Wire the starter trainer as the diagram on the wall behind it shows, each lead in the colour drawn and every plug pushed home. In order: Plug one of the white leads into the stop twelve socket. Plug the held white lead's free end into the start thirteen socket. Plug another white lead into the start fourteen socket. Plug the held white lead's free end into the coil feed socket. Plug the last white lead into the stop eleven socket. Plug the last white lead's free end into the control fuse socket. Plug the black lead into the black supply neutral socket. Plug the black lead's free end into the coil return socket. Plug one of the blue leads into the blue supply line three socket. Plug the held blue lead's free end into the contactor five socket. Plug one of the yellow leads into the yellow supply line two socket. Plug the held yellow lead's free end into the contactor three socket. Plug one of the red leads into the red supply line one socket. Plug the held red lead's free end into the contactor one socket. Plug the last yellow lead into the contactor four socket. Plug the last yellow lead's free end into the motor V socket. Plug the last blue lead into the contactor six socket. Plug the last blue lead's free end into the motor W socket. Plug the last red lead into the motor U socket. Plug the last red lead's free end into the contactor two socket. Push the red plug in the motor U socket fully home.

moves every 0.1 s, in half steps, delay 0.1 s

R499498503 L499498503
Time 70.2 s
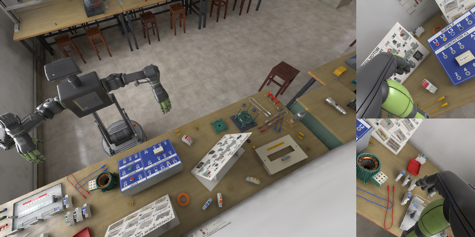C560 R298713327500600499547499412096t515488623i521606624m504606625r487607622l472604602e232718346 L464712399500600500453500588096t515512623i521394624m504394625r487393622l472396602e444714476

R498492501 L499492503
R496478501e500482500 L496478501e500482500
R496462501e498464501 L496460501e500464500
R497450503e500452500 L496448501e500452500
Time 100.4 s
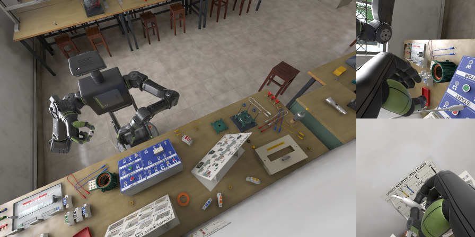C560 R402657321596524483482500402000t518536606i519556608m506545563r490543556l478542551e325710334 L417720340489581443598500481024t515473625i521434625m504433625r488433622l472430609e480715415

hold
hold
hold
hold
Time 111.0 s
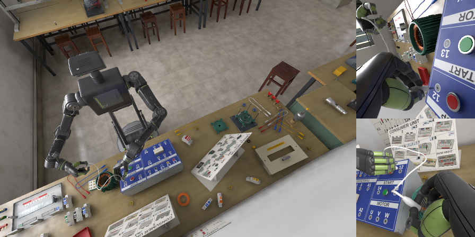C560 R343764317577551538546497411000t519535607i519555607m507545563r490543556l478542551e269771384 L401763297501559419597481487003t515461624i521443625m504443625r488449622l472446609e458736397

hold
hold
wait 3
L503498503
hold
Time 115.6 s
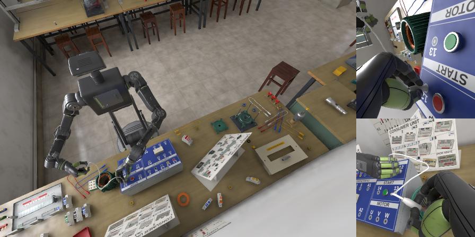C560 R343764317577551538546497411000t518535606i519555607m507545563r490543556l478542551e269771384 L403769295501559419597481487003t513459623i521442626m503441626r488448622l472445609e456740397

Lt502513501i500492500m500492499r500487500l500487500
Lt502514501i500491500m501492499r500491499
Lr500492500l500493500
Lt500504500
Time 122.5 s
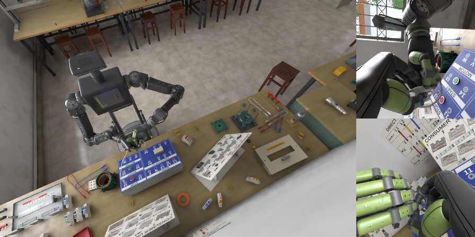C560 R431744346598515516516502401000t517535606i519555608m507545563r490543556l478542551e320783374 L430737347483570431598518495012t515468624i521441626m504440625r487443622l472441609e489731440

Lt500496500i500501499m500504500r500505500l500506500
Li500500499m500504500r500505500
Lt499501500m500505500
Lm500505500
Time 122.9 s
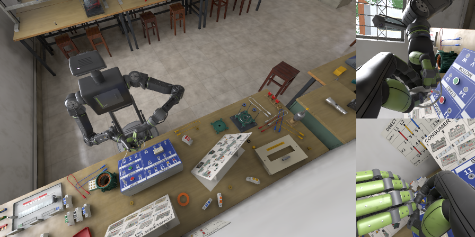C560 R431744346598515516516502401000t517535606i519555608m507545563r490543556l478542551e320783374 L430737347483570431598518495008t515466624i522441625m504445625r487448622l472447609e489731440

Li499500500m500505500
Lt501492498i499503499m500500499
Lt501488497i499505499m500500499
hold
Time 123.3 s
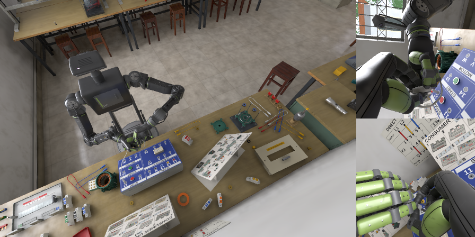C560 R431744346598515516516502401000t517535606i519555608m507545563r490543556l478542551e320783374 L430737347483570431598518495005t515464624i521442625m504447625r487449622l472447609e489731440

Lt501489497i500506498m500503498
Lt501488497i500508497m500504498
Lt501488496i500509497
Lt501487496m500504498
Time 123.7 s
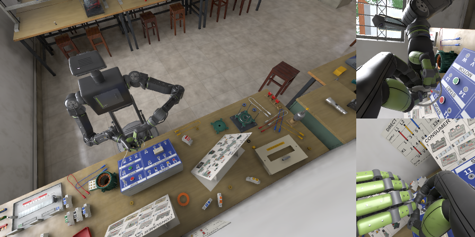C560 R431744346598515516516502401000t517535606i519555608m507545563r490543556l478542551e320783374 L430737347483570431598518495004t515463624i521442625m504447625r487449622l472447609e489731440

Rt502509495i502491495m500500501 Li499509497r500501500l500501500
Rt501503498i500499498m500499505r500498504l501499503
Rt501496501i499507500m500499509r501496505l501498507
Rt500492502i498510500m500501508r500499505l500498505
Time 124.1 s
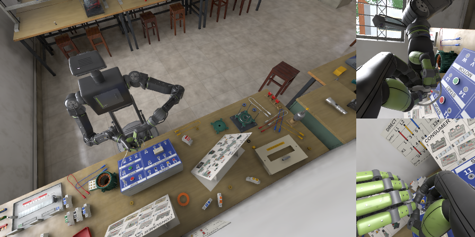C560 R431744346598515516516502401001t517534606i519558607m507544568r490541560l479540554e320783374 L430737347483570431598518495003t515463624i521442625m504447625r487450622l472448609e489731440

Rt500492503i498510501r500500503
Rt500495500i499505500m500500502r500500502l500500502
Rt500499499r500500502
Rm500499502r500500502
R492504501t500501499r500500502l501500501
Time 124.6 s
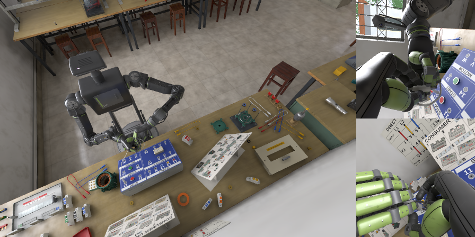C560 R431744346598515516516502401013t517527607i517566607m507544573r490540563l478540558e320782374 L430737347483570431598518495003t515462624i521442626m504447625r487450622l472448609e489731440

R484514497r500500502
R467518493r500500502
R449514489501500502500l500500501
R428510491504500509500e428488485 Lt502488496i499510496m501503499
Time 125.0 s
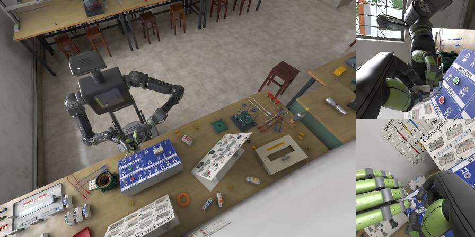C560 R426747345598515516516502401012t517528606i517566607m507544574r490540566l479539559e313783375 L430737347483570431598518495003t515462624i521442626m504447625r487450622l472448609e489731440

R411506491506500517500e414474471 Lt502486495i500509497
R401506488512500525500e410460459 L476500494497500499500
R398508490516500537500e413444452 L439506480496502495500
R394514491517498545500e414430449 L411512468495504493500
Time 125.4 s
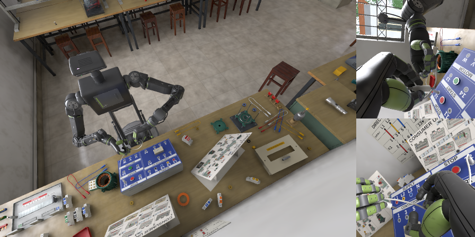C560 R407749342594528517514511402012t517528606i517566607m507544574r490540566l479539560e294775367 L427737345484570430598518495003t515462624i522442626m505447625r487450622l472448609e488731436

R392520492518496549500e413422456 L403516464495504491500
R389524491518494547500e408420471 L407522463493504492500t502484494i499510496m500504498
R386526492516492541500 L413528462492506490500t502482493i498512496m500505498
R383530491510488533500 L421538461492506490500t502481492i498513495
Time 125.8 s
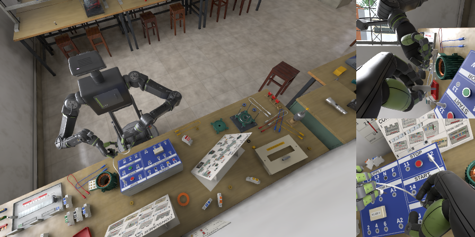C560 R384755340580555524511527404012t517528606i517566607m507544574r490540566l479539560e274759362 L407742337486568428599511491002t515461624i522441626m504447625r487450622l472448609e481733421

R381534490505484524500 L431548458490506491500e456516442
R403530492501486513500 L448546464493506492500t503482493m500505498r500501500
R441518497497490503500e429422540 L473530478493504494500m500505497
R468510499496492500500e453430524 L491520488t502485495i499513496m500504498
